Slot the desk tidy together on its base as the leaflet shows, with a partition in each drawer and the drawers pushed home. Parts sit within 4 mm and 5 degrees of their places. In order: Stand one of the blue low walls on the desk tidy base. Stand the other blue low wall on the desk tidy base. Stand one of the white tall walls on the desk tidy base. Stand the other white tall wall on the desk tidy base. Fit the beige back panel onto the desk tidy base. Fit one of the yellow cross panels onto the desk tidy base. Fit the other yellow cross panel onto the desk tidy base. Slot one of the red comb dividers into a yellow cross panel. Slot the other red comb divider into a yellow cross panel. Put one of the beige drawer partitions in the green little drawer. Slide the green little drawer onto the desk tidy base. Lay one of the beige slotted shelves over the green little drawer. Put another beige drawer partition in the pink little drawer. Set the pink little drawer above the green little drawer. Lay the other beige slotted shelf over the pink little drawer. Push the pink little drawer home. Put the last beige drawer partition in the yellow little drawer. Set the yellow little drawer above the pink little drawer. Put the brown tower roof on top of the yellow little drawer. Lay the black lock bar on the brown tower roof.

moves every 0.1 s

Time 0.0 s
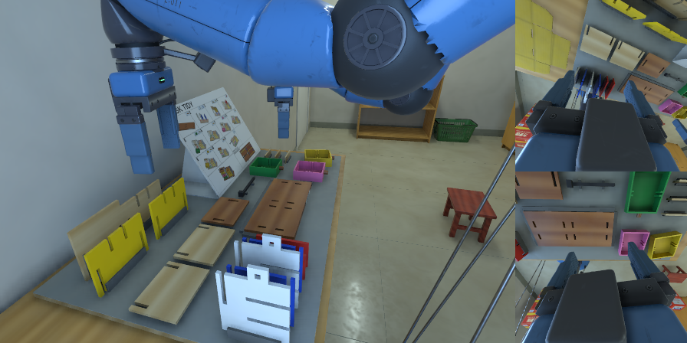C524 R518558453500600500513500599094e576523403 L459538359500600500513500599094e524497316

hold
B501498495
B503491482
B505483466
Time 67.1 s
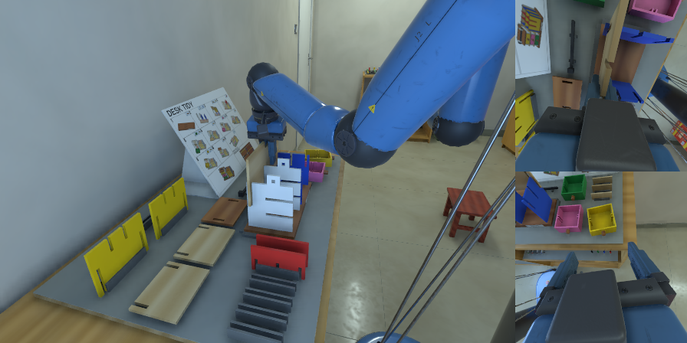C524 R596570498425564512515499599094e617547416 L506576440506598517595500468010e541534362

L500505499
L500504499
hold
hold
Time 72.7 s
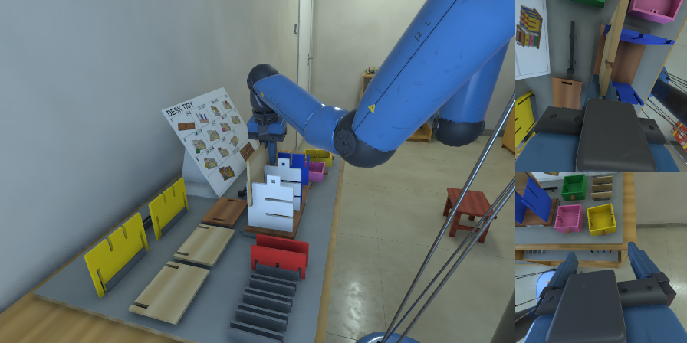C524 R596571498425564512515499599094e617547416 L507577441506598517595500468010e541534362

L500503500
hold
hold
hold
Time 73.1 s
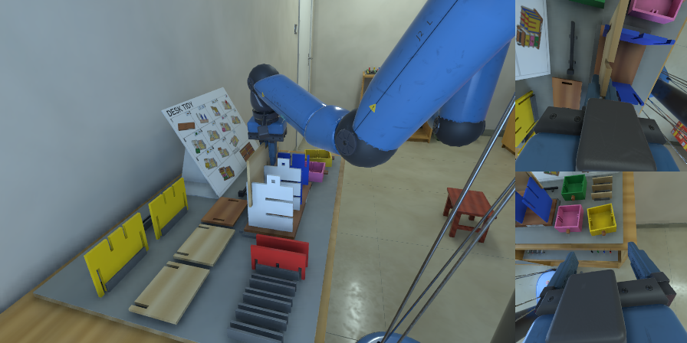C524 R596570498424564512515499599094e617547416 L507577441505598517595501468010e541534362

L500500500
L500497500
L500496500
L500496500
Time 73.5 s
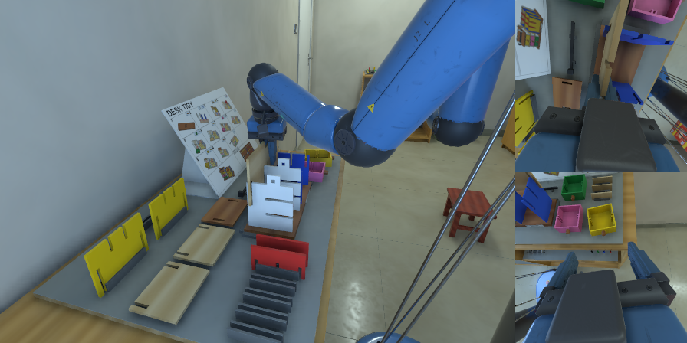C524 R596570498425564512515499599094e617547416 L507576441506598517595500468010e541534362

hold
hold
hold
L500500499
L500501499
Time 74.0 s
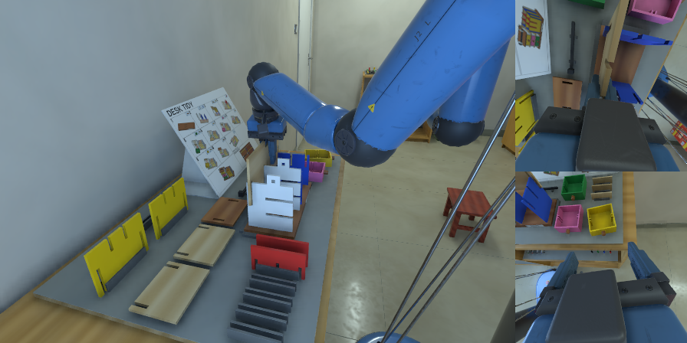C524 R596570498425564512515499599094e617547416 L507576441505598517595500468010e541534362

L500503499
L501505500
L501504500
hold
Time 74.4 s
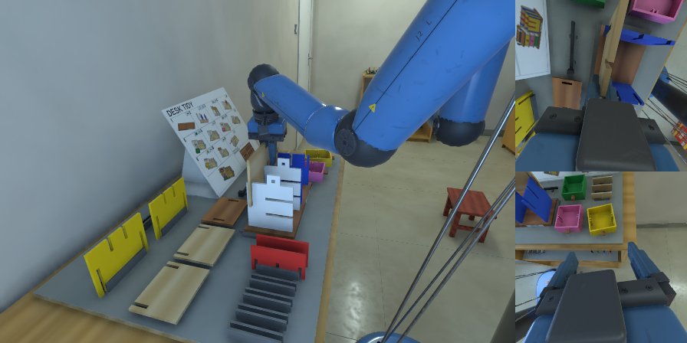C524 R596570498424564512515499599094e617547416 L507577441505598517595501468010e541534362

hold
L500499499
L500497500
L500500500
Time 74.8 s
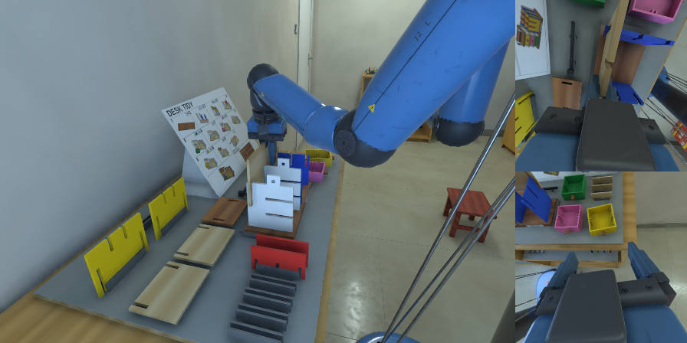C524 R596571498425564512515499599094e617547416 L507576441505598517595500468010e541534362

L501503500
L501503499
hold
hold
hold
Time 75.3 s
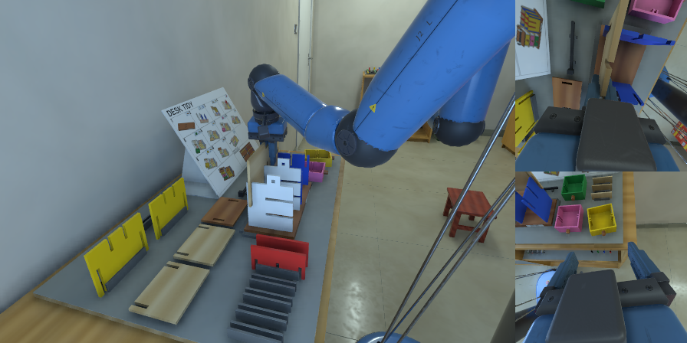C524 R596570498424564512515499599094e617547416 L507577441505598517595501468010e541534362

L500499500
L500497500
L500496500
L500496500
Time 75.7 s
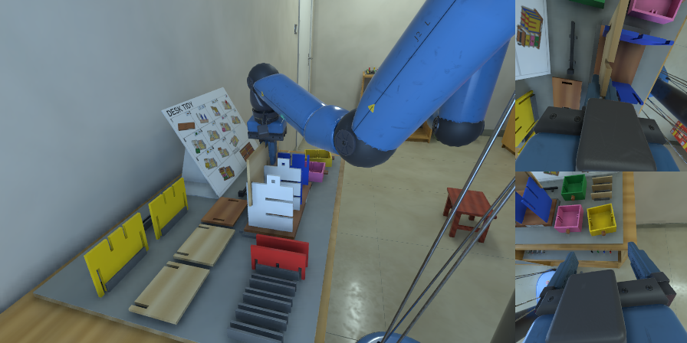C524 R596571498425564512515499599094e617547416 L507576441505598517595500468010e541534362

hold
hold
hold
L500500499
L500501499
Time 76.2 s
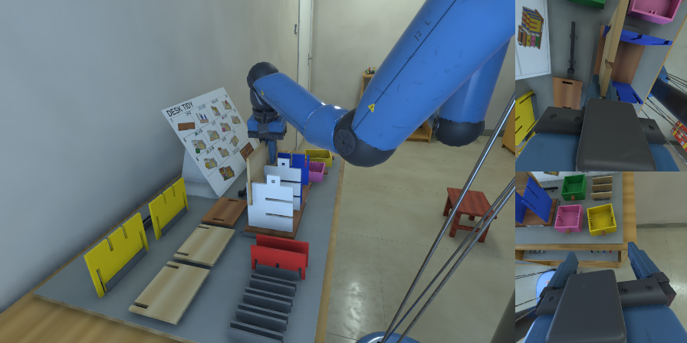C524 R596570498425564512515499599094e617547416 L507576441505598517595500468010e541534362

L500504499
L500505500
L500503500
hold
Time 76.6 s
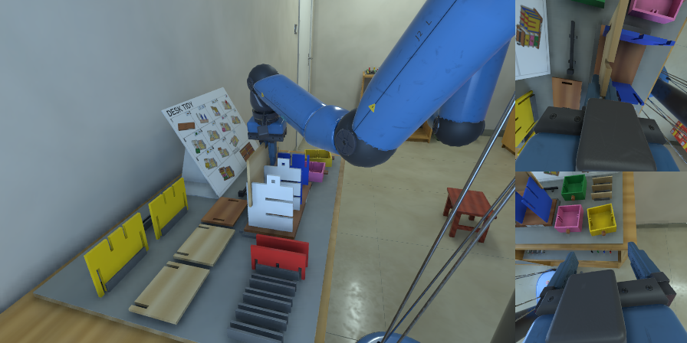C524 R596570498424564512515499599094e617547416 L507577441505598517595500468010e541534362

hold
L500499499
L501497499
L501500500
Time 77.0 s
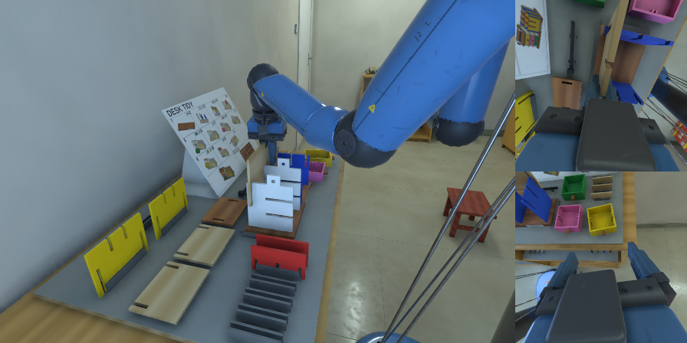C524 R596571498425564512515499599094e617547416 L507576441505598517595500468010e541534362

L500503500
L500503500
hold
hold
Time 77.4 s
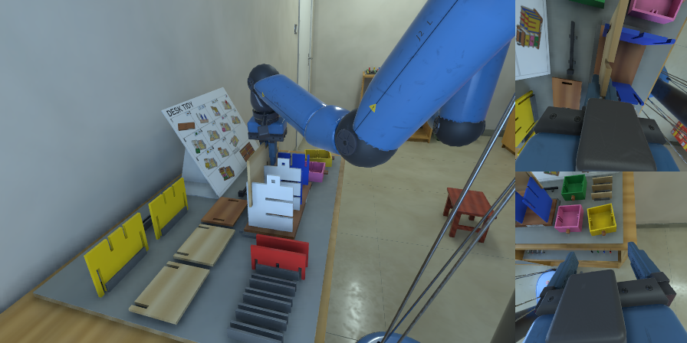C524 R596570498424564512515499599094e617547416 L507577441505598517595501468010e541534362

L500503499
hold
L500502499
L500500499
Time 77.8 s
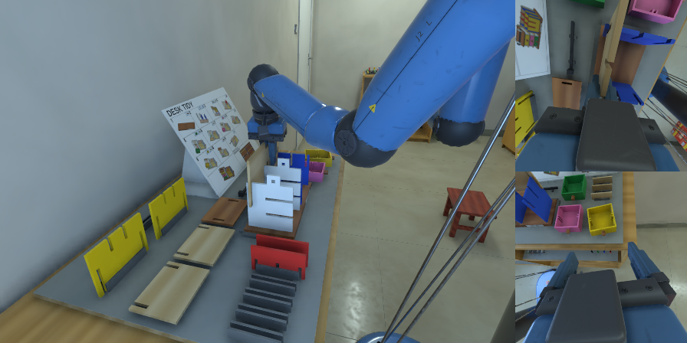C524 R596570498424564512515499599094e617547416 L507577441505598517595501468010e541534362

L500497499
L500496500
L500496500
hold
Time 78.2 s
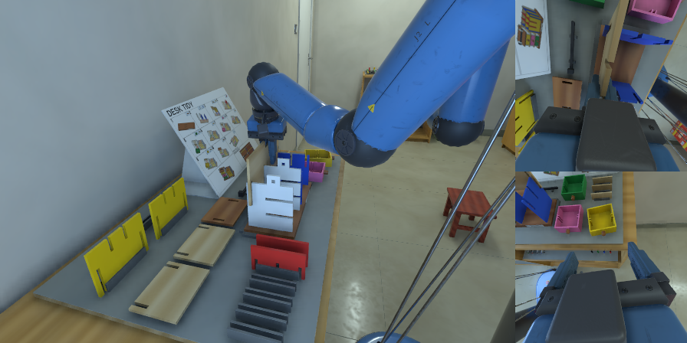C524 R596570498425564512515499599094e617547416 L507576441505598517595500468010e541534362

hold
hold
L500500500
L500501500
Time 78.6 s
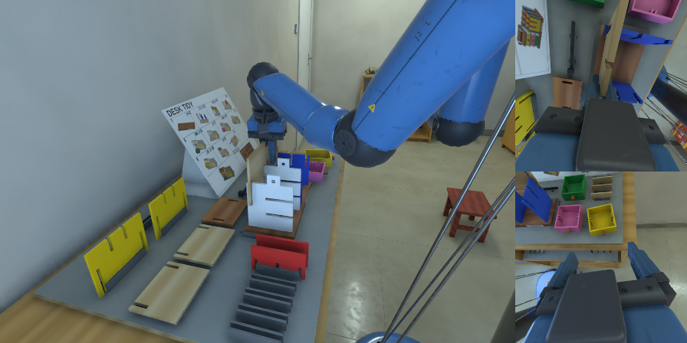C524 R596570498425564512515499599094e617547416 L507576441505598517595500468010e541534362

L500504500
L500505500
L500503500
hold
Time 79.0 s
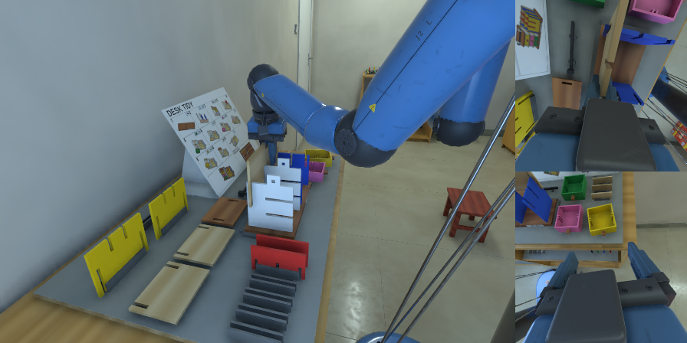C524 R596570498424564512515499599094e617547416 L507577441505598517595501468010e541534362

hold
L500500499
L500498499
L500500500
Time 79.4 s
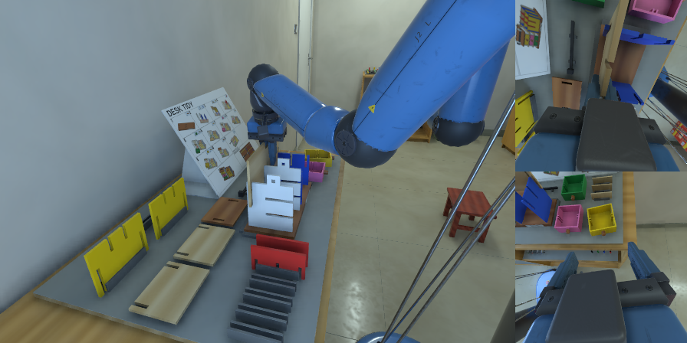C524 R596571498425564512515499599094e617547416 L506577441506598517595500468010e541534362

L500502500
L500503499
hold
hold
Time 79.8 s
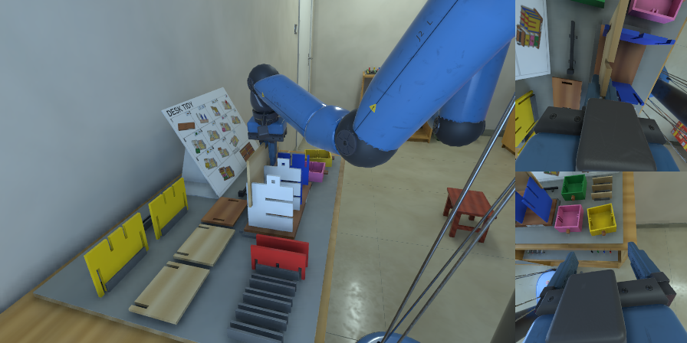C524 R596570498424564512515499599094e617547416 L507577441505598517595501468010e541534362

hold
L500500500
L500497500
L500496500
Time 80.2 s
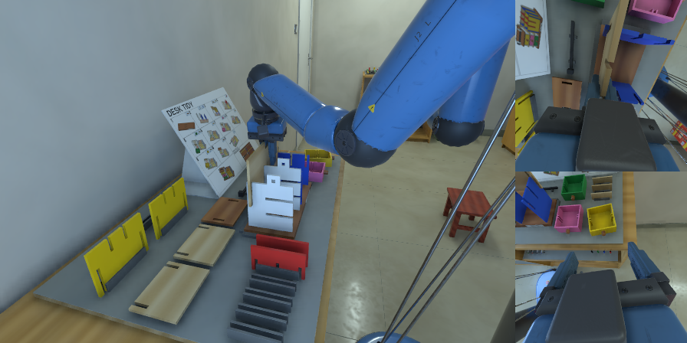C524 R596571498425564512515499599094e617547416 L506576441506598517595500468010e541534362

L500496500
hold
hold
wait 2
L500501500
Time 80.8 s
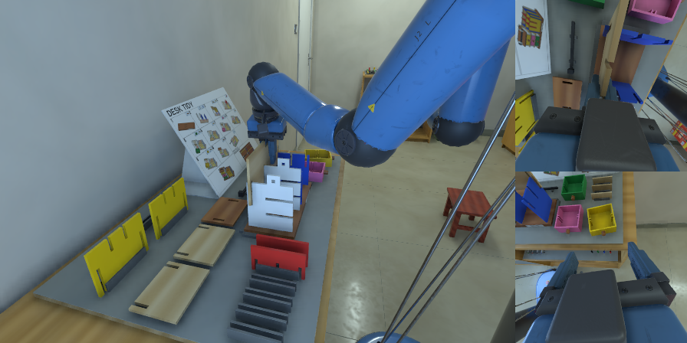C524 R596570498424564512515499599094e617547416 L507576441505598517595500468010e541534362

L500504500
L500505499
L500503499
hold
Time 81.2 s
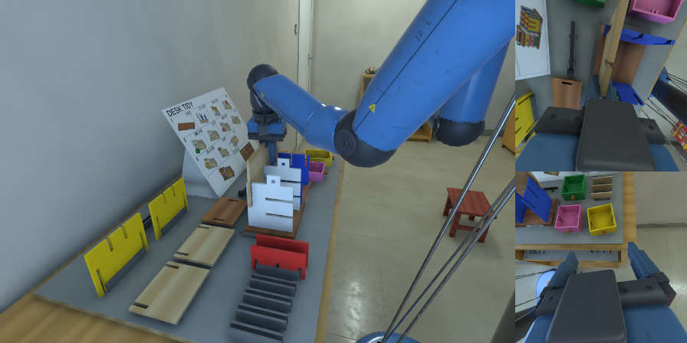C524 R596570498424564512515499599094e617547416 L507577441505598517595501468010e541534362

hold
L500500500
L500497500
L500500500
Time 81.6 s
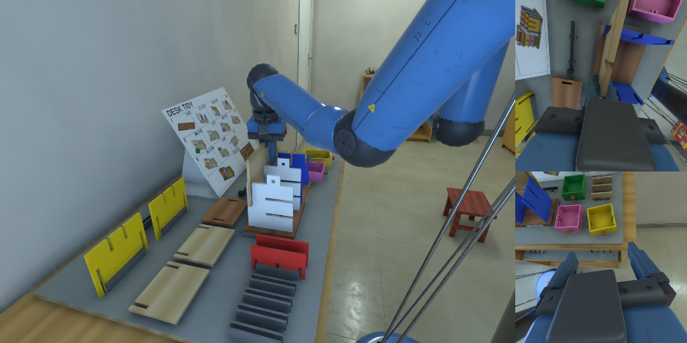C524 R596571498425564512515499599094e617547416 L506576441506598517595500468010e541534362

L500503500
L500503499
hold
hold
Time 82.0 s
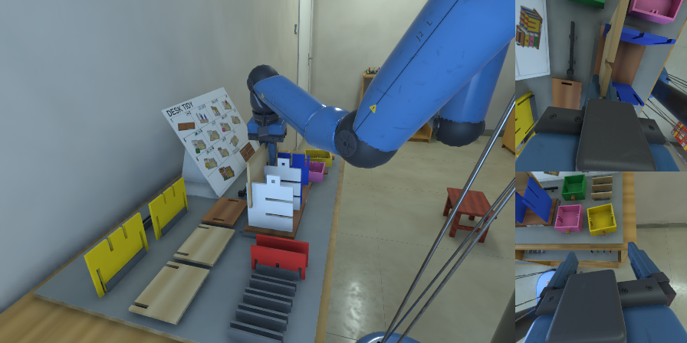C524 R596570498424564512515499599094e617547416 L507577441506598518595501468010e541534361

hold
L500498500
L500495500
L500494500
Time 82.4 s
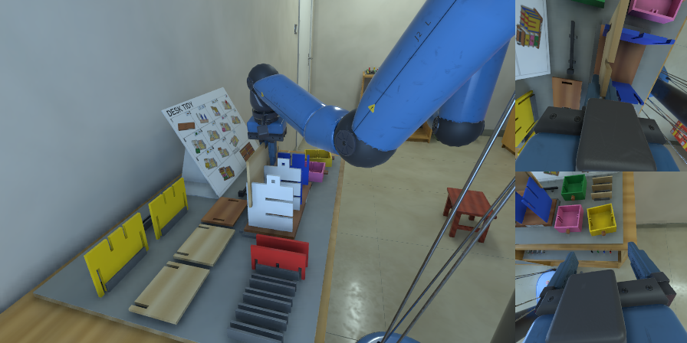C524 R596570498425564512515499599094e617547416 L506576441505598517595500468010e541534362

L500496500
L500498500
hold
hold
L500500500499500500500
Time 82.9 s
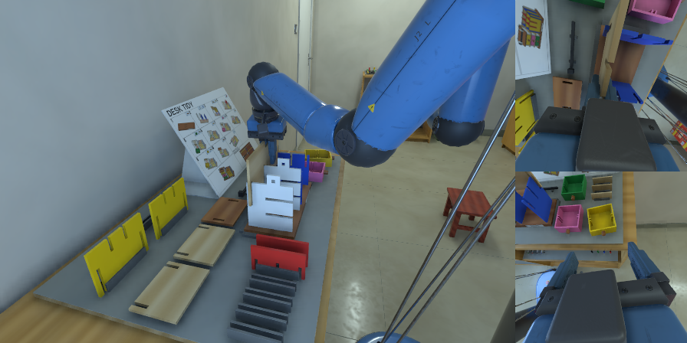C524 R596570498425564512515499599094e617547416 L506576441505598517595500468010e541534362

L500501500
L500503500499500500500
L500505499
L500504499
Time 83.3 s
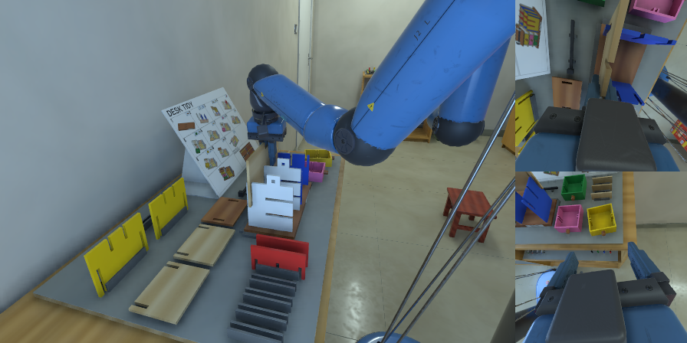C524 R596570498424564512515499599094e617547416 L506577441505599516595500468010e541533362

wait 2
L500502499500500500500
hold
L500501499
L500499499
L500497499
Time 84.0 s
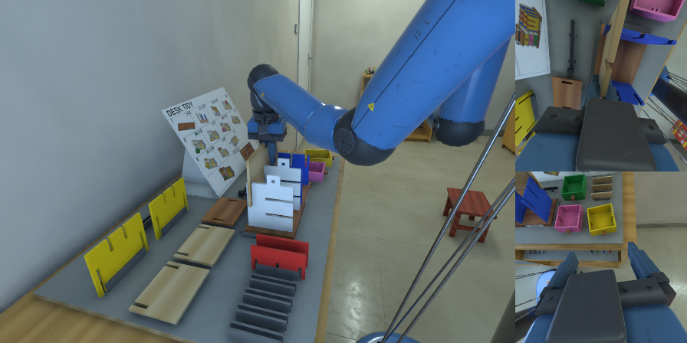C524 R596570498424564512515499599094e617547416 L506577441505599516595500468010e541533362

L500499500
L500503500
hold
hold
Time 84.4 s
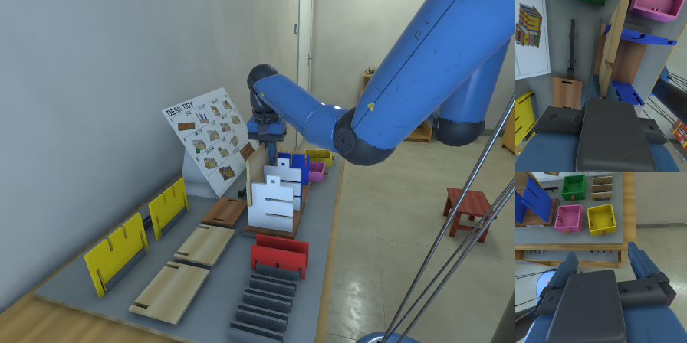C524 R596570498424564512515499599094e617547416 L506577441505599516595500468010e541533363

hold
L500499499
L500496499
L500495500
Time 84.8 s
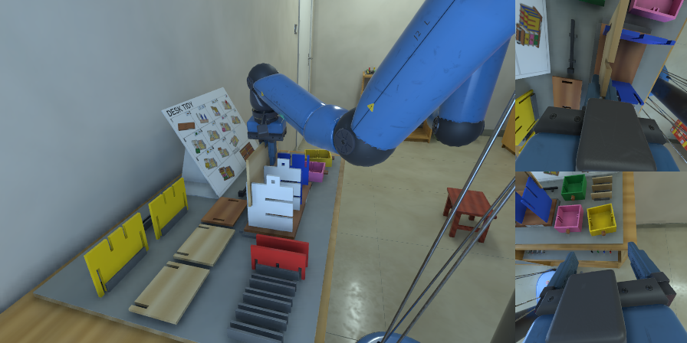C524 R596570498425564512515499599094e617547416 L506576441505599516595500468010e541533362

hold
L501498500
hold
hold
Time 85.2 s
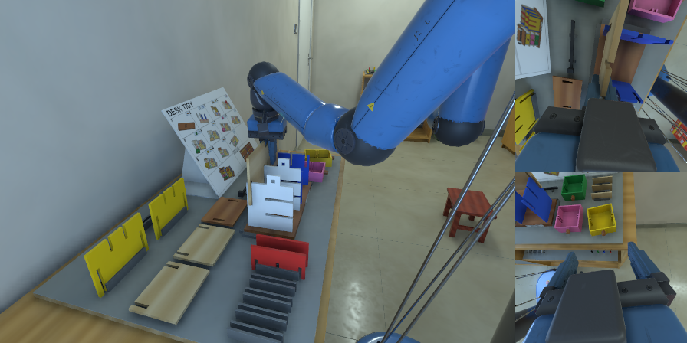C524 R596570498424564512515499599094e617547416 L507576441505599516595500468010e541533362

hold
hold
hold
L500500500
L500501500
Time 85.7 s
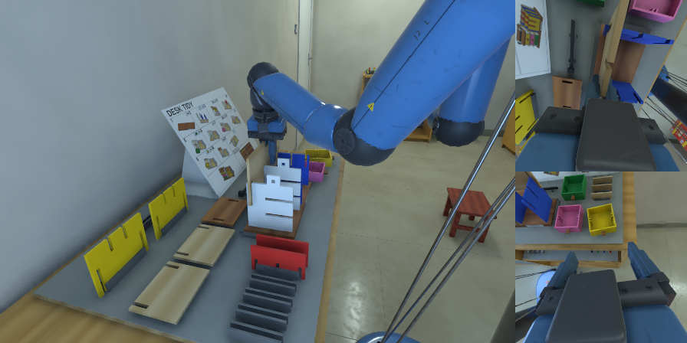C524 R596570498424564512515499599094e617547416 L506576441505599516595500468010e541533362

L500503500
L500505500
hold
hold
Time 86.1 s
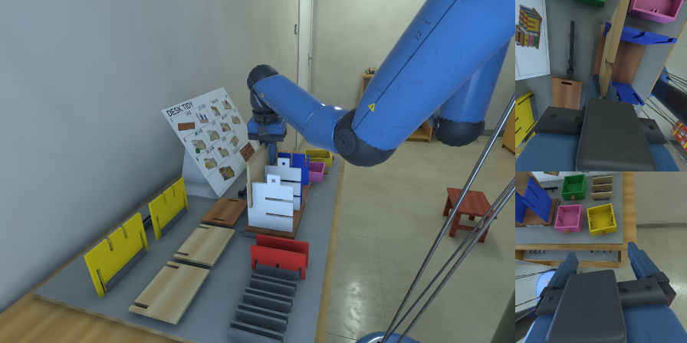C524 R596570498424564512515499599094e617547416 L507577441505598517595500468010e541533362

L500502499
hold
hold
hold
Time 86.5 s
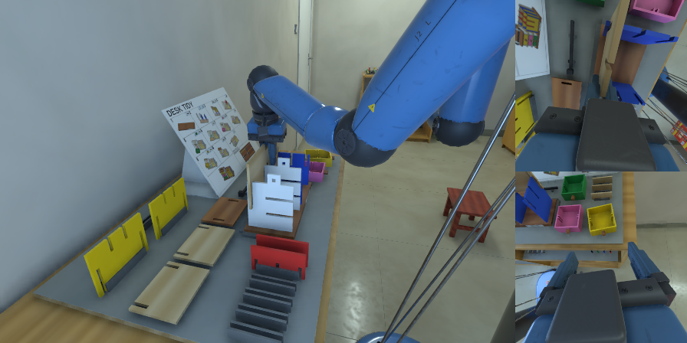C524 R596570498424564512515499599094e617547416 L507577441505598517595500468010e541534362

L500500500
L500497499
L500495499
L500498501
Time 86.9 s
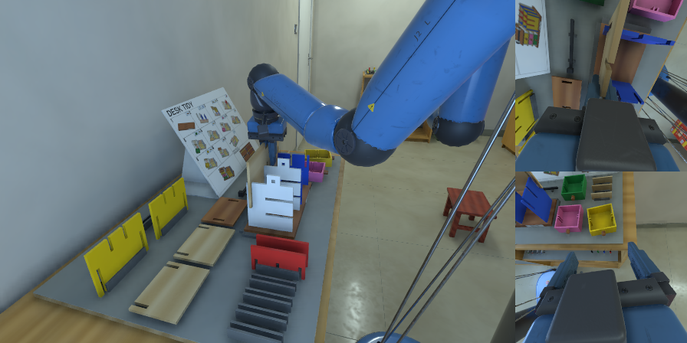C524 R596570498425564512515499599094e617547416 L507576441505599516595500468010e541533362

L500502501
L500503500
hold
hold
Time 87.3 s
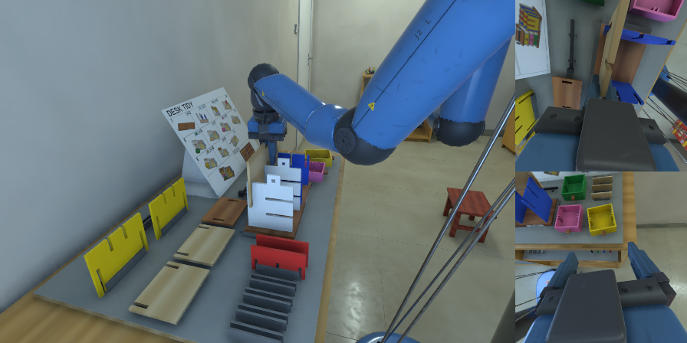C524 R596570498424564512515499599094e617547416 L507577441505599515595500468010e541533363

hold
hold
L500500500
L500497500
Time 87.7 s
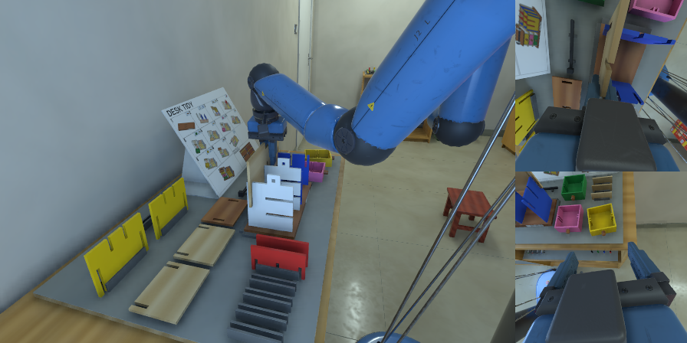C524 R596570498424564512515499599094e617547416 L507577441505599515595500468010e541533363

L500496500
hold
L500498499
hold
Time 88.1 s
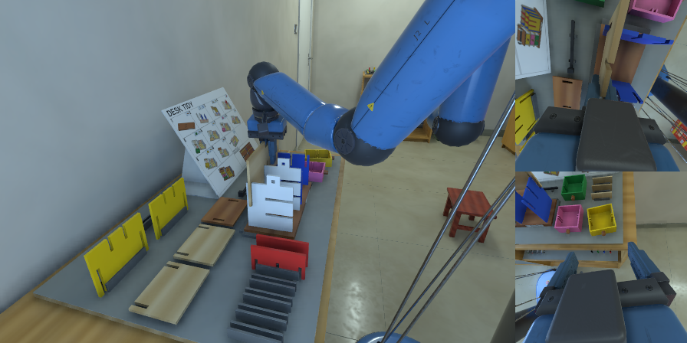C524 R596570498424564512515499599094e617547416 L507576441505599516595500468010e541533363

L500499500
hold
hold
hold
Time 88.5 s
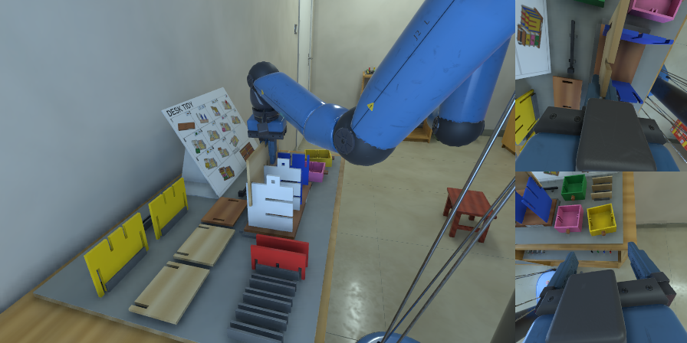C524 R596570498425564512515499599094e617547416 L506576441505599516595500468010e541533363

hold
L500499499
L499499498
hold
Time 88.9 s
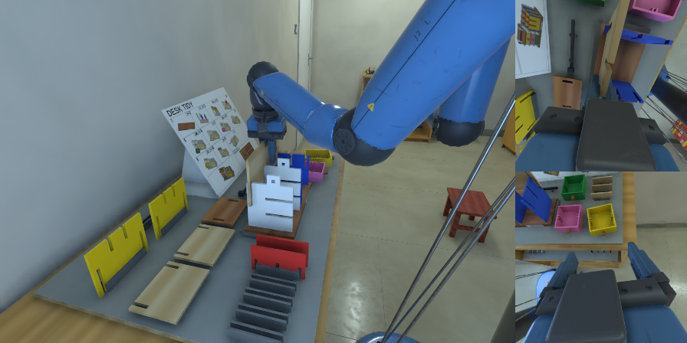C524 R596570498424564512515499599094e617547416 L506575440505599516595500468010e541533362

hold
L500501500
L500502500
hold
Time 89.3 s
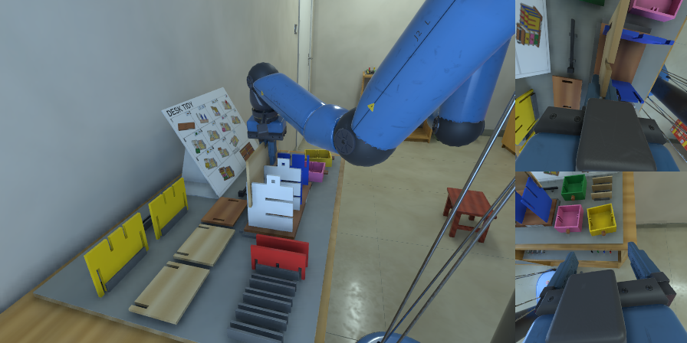C524 R596570498424564512515499599094e617547416 L506576440505599516595500468010e541533362

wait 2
L500500500
L500501500
L500502500
hold
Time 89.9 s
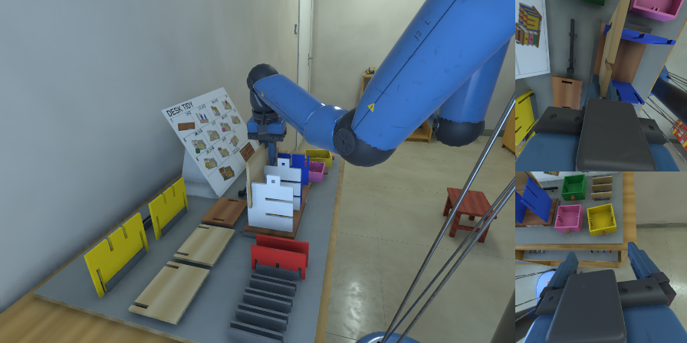C524 R596570498424564512515499599094e617547416 L506577440505599516595500468010e541533362

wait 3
L501500499
hold
hold
L500499500
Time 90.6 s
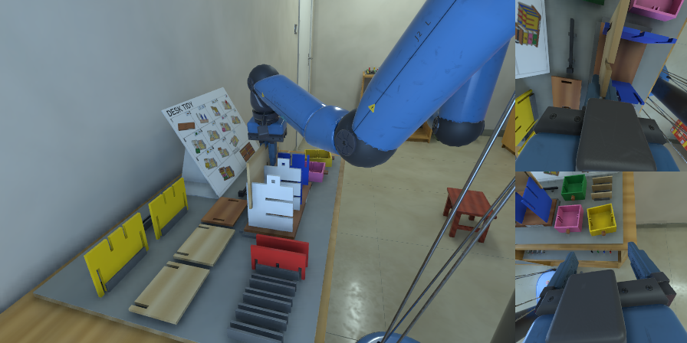C524 R596570498425564512515499599094e617547416 L507577440505599516595500468010e541534362

hold
hold
hold
hold
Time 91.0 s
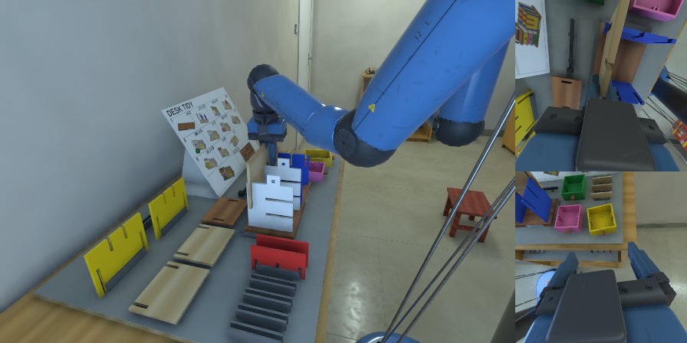C524 R596570498425564512515499599094e617547416 L506577440505599516595500468010e541534362

hold
hold
hold
L500500500
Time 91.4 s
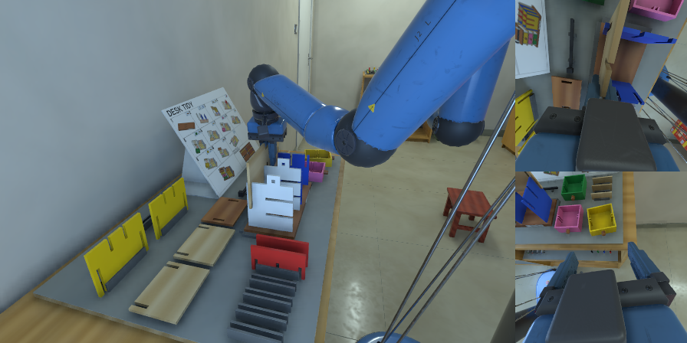C524 R596570498425564512515499599094e617547416 L506577440505599516595500468010e541534362

L500502500
L500502500
L500502500
hold
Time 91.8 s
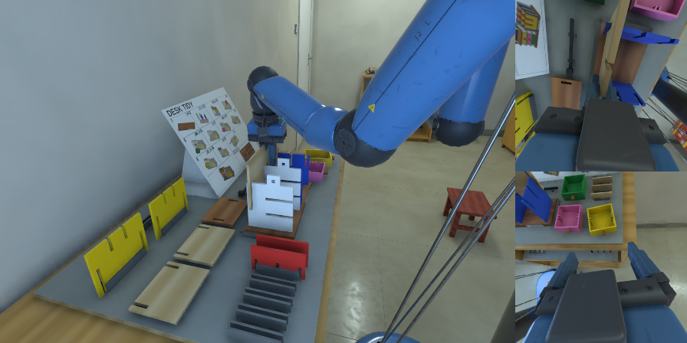C524 R596570498425564512515499599094e617547416 L506578440505599516595500468010e541534362

hold
hold
L500505500499500500500
L500511500498500501500
L500511500498500501500
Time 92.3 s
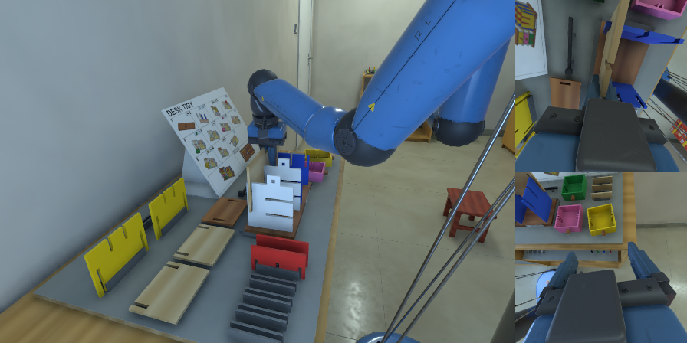C524 R596570498425564512515499599094e617547416 L506581440505599514595500468010e541533362

L500507500
L500503500
hold
hold
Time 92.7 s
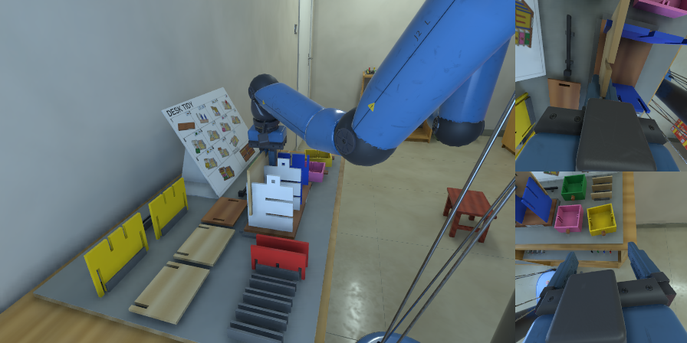C524 R596570498424564512515499599094e617547416 L506583441504599513595500468010e541533363

L500511500
L500523500
L500522500
L499514500
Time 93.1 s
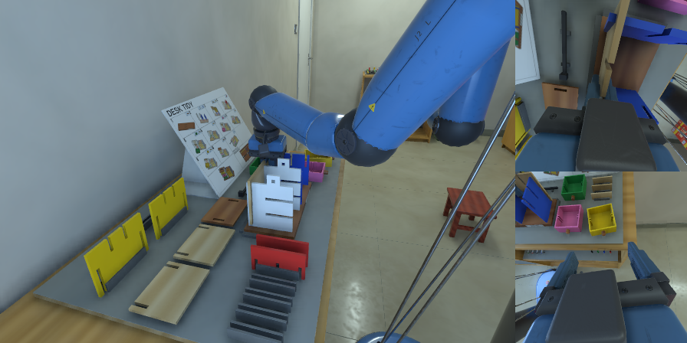C524 R596570498425564512515499599094e617547416 L506590441505599513595500468010e542534362

L499506500
L500501500
L500501500
hold
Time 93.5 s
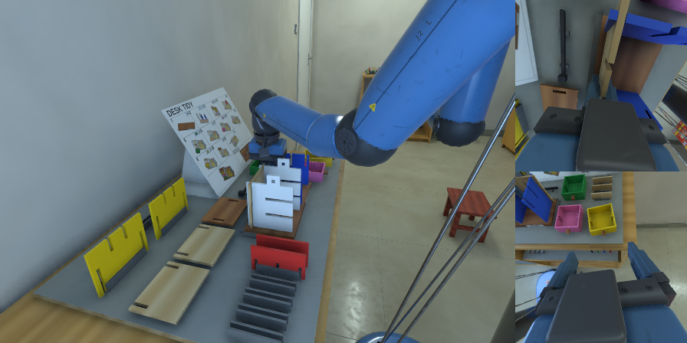C524 R596570498424564512515499599094e617547416 L506592441504599514595500468010e542533362

L500501500500500500510
L500501500500500500508
hold
hold
hold
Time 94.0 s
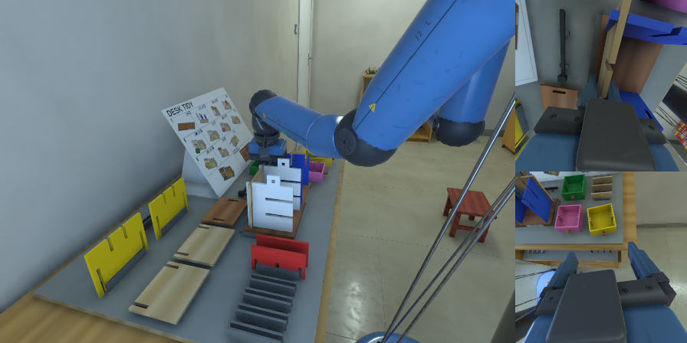C524 R596570498424564512515499599094e617547416 L506592441504599514595500468018e542534362

hold
L500497500
L500483500
L500468500
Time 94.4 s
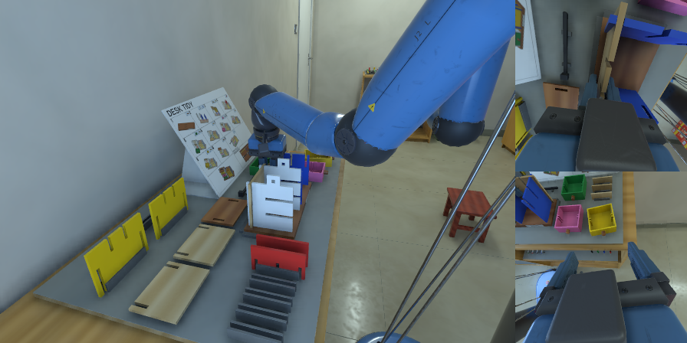C524 R596570498424564512515499599094e617547416 L506587441504599514595500468018e542533362

L500460500
L499457499
L493457497
L486459494500500499500
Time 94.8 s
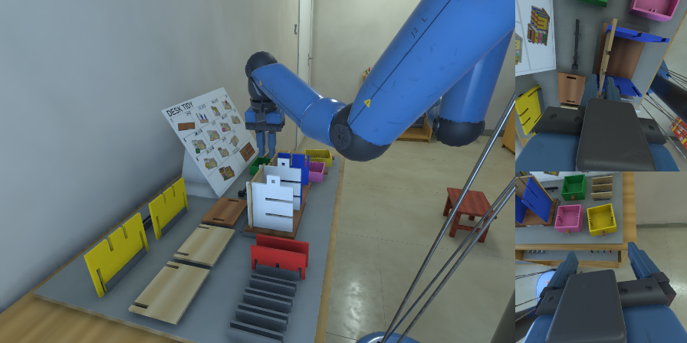C524 R596570498424564512515499599094e617547416 L504568440504599514595501468018e540532364

L475466489
L465475484501499499500
L458485480502499499500
L454494478
